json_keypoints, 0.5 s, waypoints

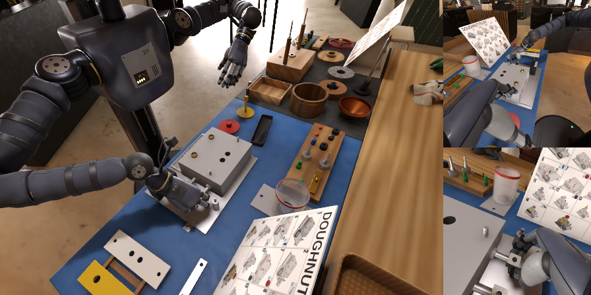R 492 -181 37, -2 34 -94, 100 4 -1, 16, tips 14 31 124, 24 62 125, 6 63 125, -10 43 56, -22 42 51. L 299 198 219, -44 -37 -82, -64 76 0, 96, tips 15 10 124, 21 -102 125, 4 -104 125, -12 -104 122, -28 -102 103. Base. Camera 762 -371 625, -43 50 -75, 80 60 -5
{"right": {"points": [494.6, -221.5, 149.8, 473.5, -181.9, 37.0, 510.0, -180.4, 36.7], "thumb": [14.4, 30.9, 123.7], "index": [24.0, 62.2, 125.0], "middle": [6.5, 62.6, 124.9], "ring": [-9.9, 43.3, 55.7], "little": [-21.7, 41.6, 51.0]}, "left": {"points": [352.3, 241.9, 317.3, 262.1, 242.0, 219.2, 336.8, 153.3, 219.0], "thumb": [15.2, 9.6, 123.8], "index": [21.0, -102.4, 125.3], "middle": [4.0, -104.0, 125.3], "ring": [-12.5, -103.9, 121.6], "little": [-28.1, -102.4, 103.2]}, "base": [0.0, 0.0, 0.000]}

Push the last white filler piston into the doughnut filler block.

{"right": {"points": [494.4, -213.6, 150.2, 480.7, -173.7, 37.4, 502.3, -172.7, 37.1], "thumb": [16.4, 53.9, 115.6], "index": [22.2, 51.1, 121.2], "middle": [5.8, 51.9, 120.6], "ring": [-10.3, 42.8, 55.7], "little": [-21.1, 41.0, 51.7]}, "left": {"points": [352.3, 242.3, 317.2, 262.1, 242.3, 219.1, 336.8, 153.6, 219.0], "thumb": [15.1, 9.7, 124.2], "index": [21.1, -103.2, 125.2], "middle": [4.0, -104.2, 125.3]}, "base": [0.1, 0.0, 0.000]}
